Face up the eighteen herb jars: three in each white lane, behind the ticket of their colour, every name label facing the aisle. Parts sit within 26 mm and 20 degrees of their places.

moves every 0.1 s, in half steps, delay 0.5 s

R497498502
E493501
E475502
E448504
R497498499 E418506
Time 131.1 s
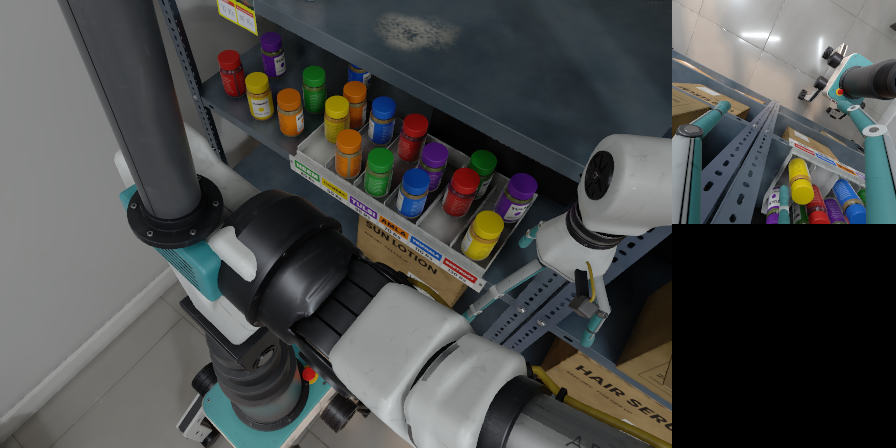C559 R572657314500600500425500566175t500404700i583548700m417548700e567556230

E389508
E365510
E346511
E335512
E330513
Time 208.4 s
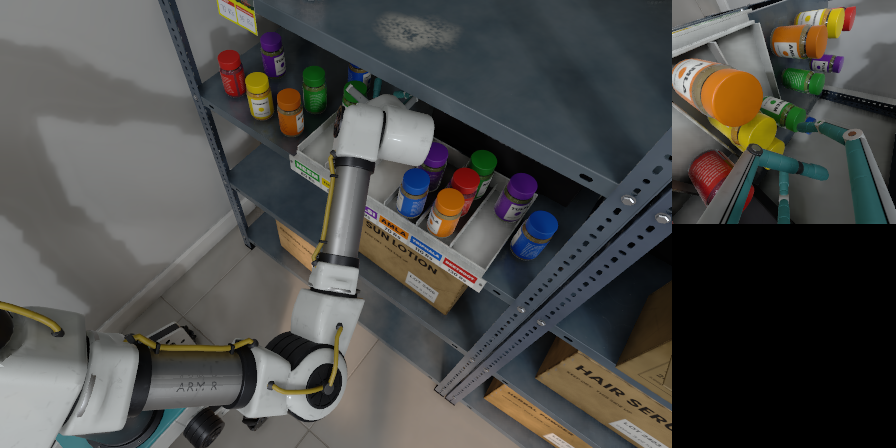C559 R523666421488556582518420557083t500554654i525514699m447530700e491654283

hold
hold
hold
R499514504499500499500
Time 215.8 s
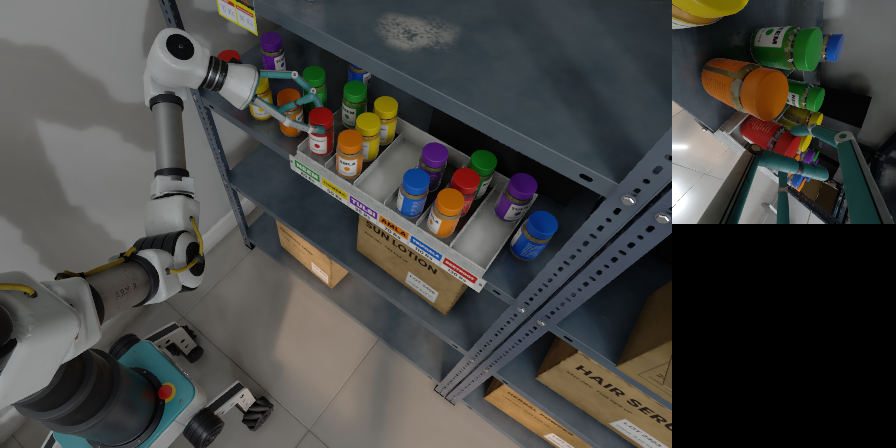C559 R491672421583556507556420479065t500554654i516509700m460521700e431667333

hold
hold
hold
R499500499
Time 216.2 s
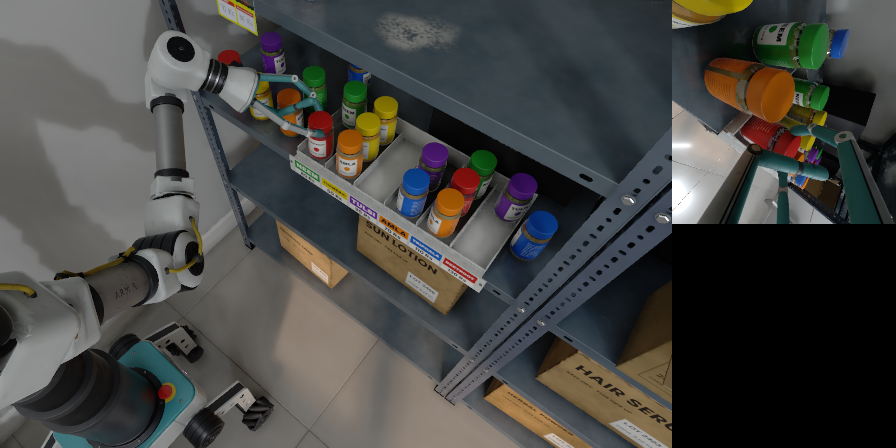C559 R490673420583556506556420479065t500554654i516509700m460521700e431667333

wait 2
R497498500i506503500m489506500
Ri505503499
Rm488505500
Ri507504500m491505500
Ri505503500m497503499
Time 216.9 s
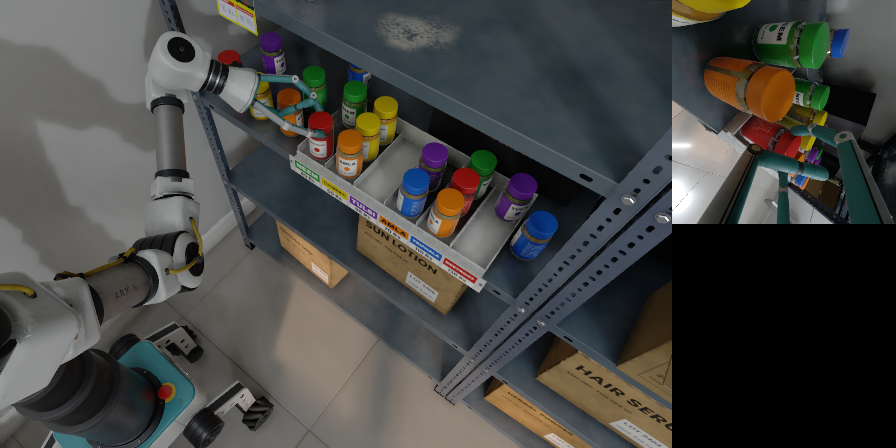C559 R490673420583556506556420479065t500554654i516509700m460522700e431667333

hold
Rm502501500
hold
hold
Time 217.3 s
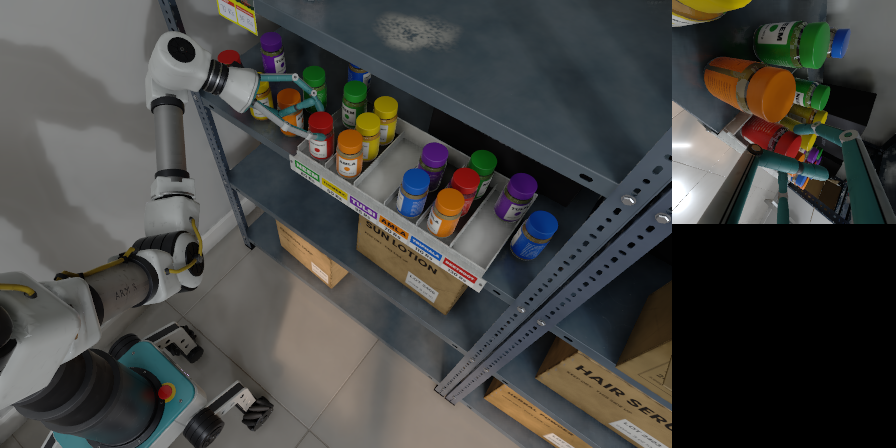C559 R490673420583556506556420479079t500554654i521512699m447528700e431667333

R506488500500496500500
R515478495500492500500
R532468489500486500500
R547466478500480500500
R565468465500474500500
R580472454501468499500
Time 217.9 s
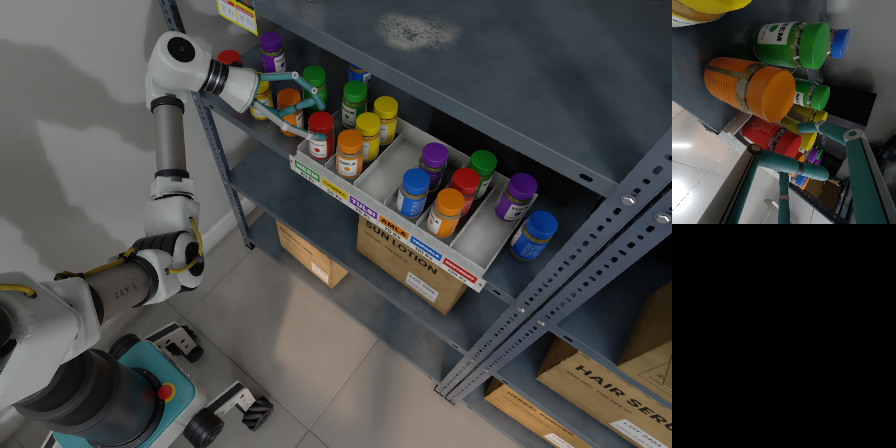C559 R490673420582556506556420479082t500554654i525514699m448530700e431667333

R597478442501462499500e581532406
R609482435501456499500e592528389
R622488427500452500500e600522372
R629490423500450500500e602510360
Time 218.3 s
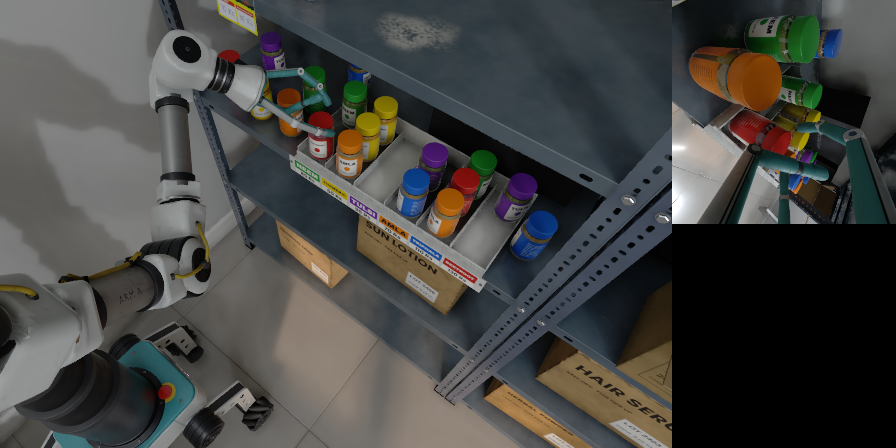C559 R497668419581556513558420484082t500554654i525514699m448530700e437669328

R636492418500448500500e605496349
R640494417501446499500e604480343
R643498417501446499500e604462340
R641500418501446499500
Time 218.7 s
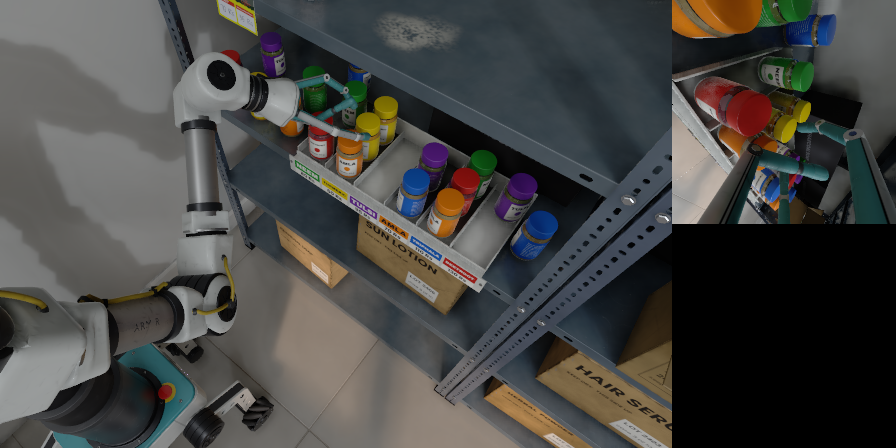C559 R514665410576556532560420498082t500554654i525514699m448530700e452675309

R640500422500448500500
R636502424500448500500
R629500429500452500500
R619502433501456501500
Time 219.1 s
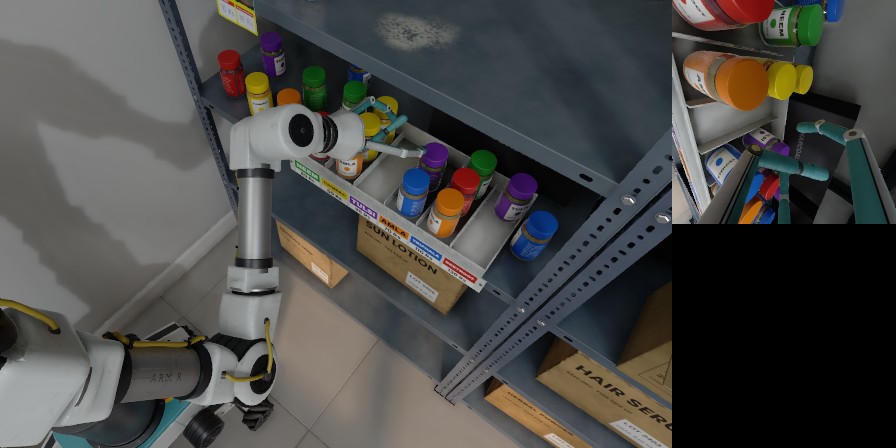C559 R537665397562556554558420517082t500554654i525514699m448530700e470672282

R605500442501462501500
R593500450501466501500
R571498462500472500500
R550498473500480500500
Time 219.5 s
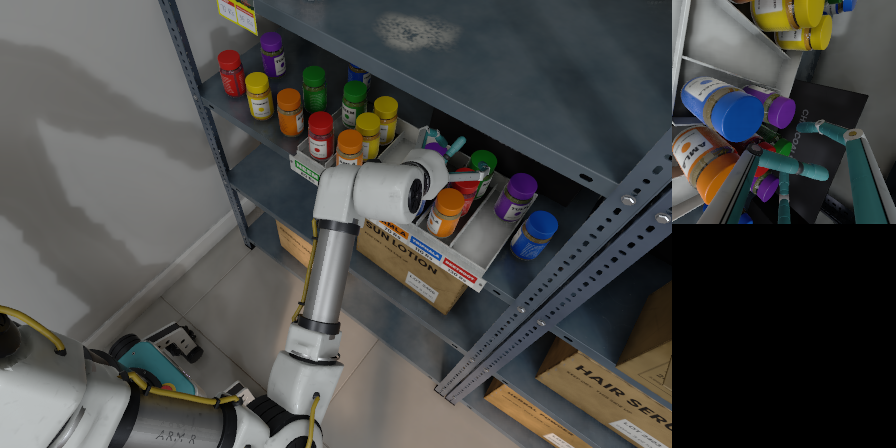C559 R560666385543556571549420534082t500554654i525514699m448530700e486658260

R525498485500488500500
hold
hold
R497496500
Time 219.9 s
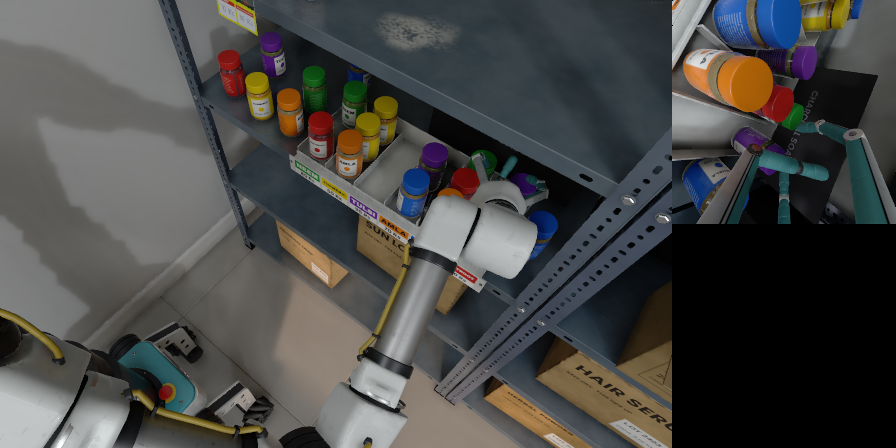C559 R578667375526556579541420544082t500554654i525514699m448530700e496644255

hold
R497500500
R499516504
R502532510
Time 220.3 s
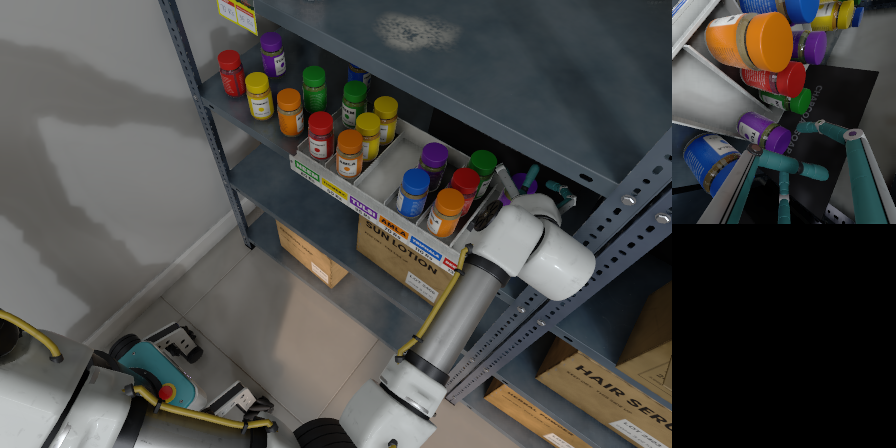C559 R583667372520556581538420546082t500554654i525514699m448530700e498642256

R503536511
R503528508
hold
hold
hold
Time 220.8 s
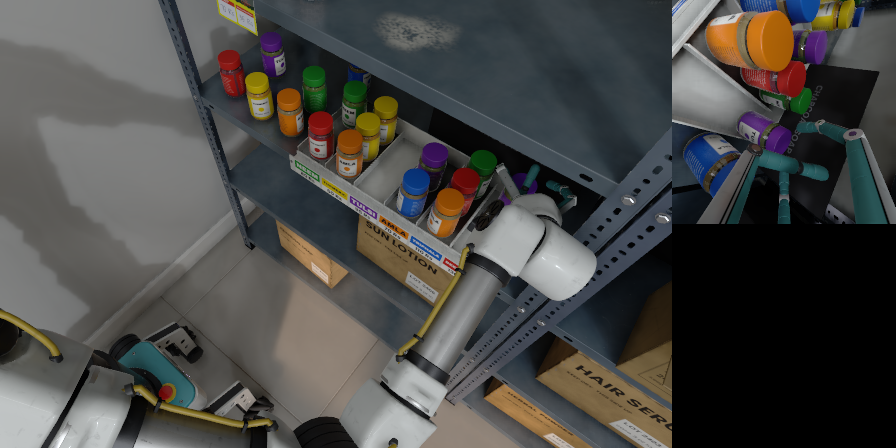C559 R583668373520556580538420547082t500554654i525514699m448530700e498643257

hold
hold
R494496500
hold
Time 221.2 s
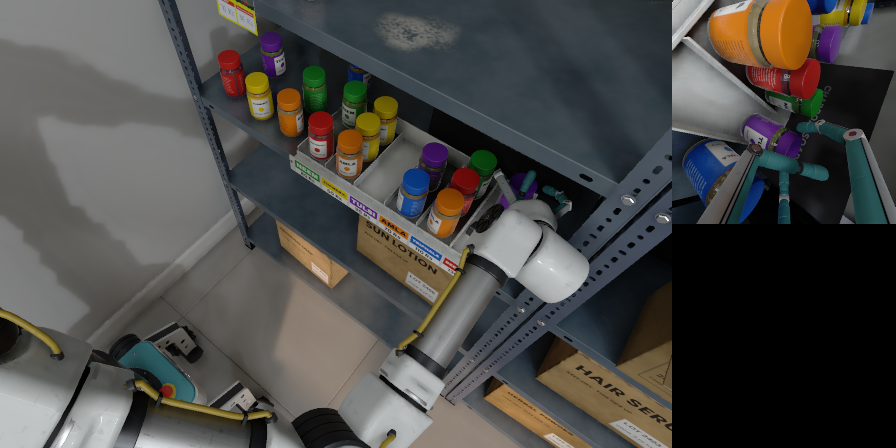C559 R584673374520556580538420546082t500554654i525514699m448530700e497644259

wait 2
Ri495497501m509494500
Rm511493500
Ri494497501m511493500
Ri493496500m510494500
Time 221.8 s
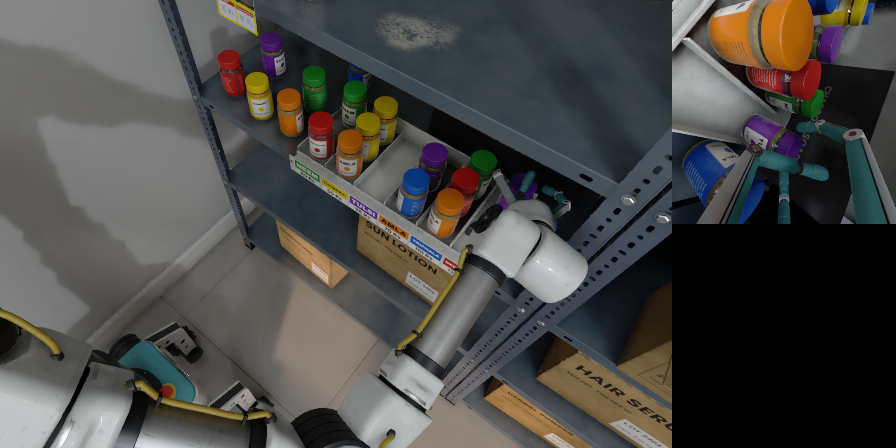C559 R584673374520556580538420547082t500554654i525514699m448530700e497644259

Ri493496499m511494499
Ri494497499m511494499
Ri491496498m511494499
Ri489497498m512495499
Ri488498497
